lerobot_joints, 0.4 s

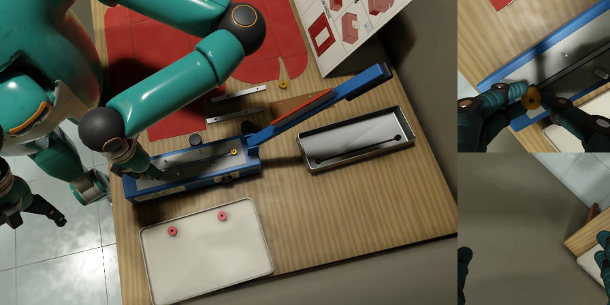R joints 121 41 -83 110 101 -107 -18, 391 -91 285, 20 -43 -88, -27 84 -48, 126, tips 0 -75 146, 12 74 147, -12 74 147. L joints 73 53 -63 129 -101 94 122, 329 121 96, 0 0 -100, 85 53 0, 11, tips 0 14 145, 12 -14 146, -12 -13 146. Torso joints 474. Base. Camera 643 172 829, -30 17 -94, 58 81 -5
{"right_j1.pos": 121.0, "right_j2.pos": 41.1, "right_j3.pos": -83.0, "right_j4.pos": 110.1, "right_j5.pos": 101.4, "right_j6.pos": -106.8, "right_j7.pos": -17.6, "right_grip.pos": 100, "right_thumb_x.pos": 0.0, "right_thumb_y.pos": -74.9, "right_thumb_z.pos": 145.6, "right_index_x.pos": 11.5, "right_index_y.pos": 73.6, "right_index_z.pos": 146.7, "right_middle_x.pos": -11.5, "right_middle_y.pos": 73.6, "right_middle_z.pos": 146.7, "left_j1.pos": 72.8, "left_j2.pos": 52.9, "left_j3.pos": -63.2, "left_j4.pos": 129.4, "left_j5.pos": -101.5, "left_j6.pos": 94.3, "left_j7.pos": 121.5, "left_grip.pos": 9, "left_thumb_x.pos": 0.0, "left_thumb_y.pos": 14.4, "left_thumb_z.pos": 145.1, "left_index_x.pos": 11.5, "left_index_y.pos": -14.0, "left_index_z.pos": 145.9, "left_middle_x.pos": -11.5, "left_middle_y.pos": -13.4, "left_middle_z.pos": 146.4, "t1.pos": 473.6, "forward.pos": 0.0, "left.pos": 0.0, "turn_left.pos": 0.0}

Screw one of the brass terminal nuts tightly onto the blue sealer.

{"right_j1.pos": 121.2, "right_j2.pos": 41.2, "right_j3.pos": -82.9, "right_j4.pos": 110.3, "right_j5.pos": 101.5, "right_j6.pos": -107.0, "right_j7.pos": -17.5, "right_grip.pos": 100, "right_thumb_x.pos": 0.0, "right_thumb_y.pos": -74.9, "right_thumb_z.pos": 145.6, "right_index_x.pos": 11.5, "right_index_y.pos": 73.6, "right_index_z.pos": 146.7, "right_middle_x.pos": -11.5, "right_middle_y.pos": 73.6, "right_middle_z.pos": 146.8, "left_j1.pos": 76.6, "left_j2.pos": 53.7, "left_j3.pos": -67.0, "left_j4.pos": 129.6, "left_j5.pos": -100.6, "left_j6.pos": 91.4, "left_j7.pos": 72.3, "left_grip.pos": 0, "left_thumb_x.pos": 0.0, "left_thumb_y.pos": 4.5, "left_thumb_z.pos": 141.2, "left_index_x.pos": 11.5, "left_index_y.pos": -7.0, "left_index_z.pos": 143.9, "left_middle_x.pos": -11.5, "left_middle_y.pos": -5.2, "left_middle_z.pos": 143.4, "t1.pos": 472.7, "forward.pos": -0.1, "left.pos": 0.0, "turn_left.pos": 0.0}
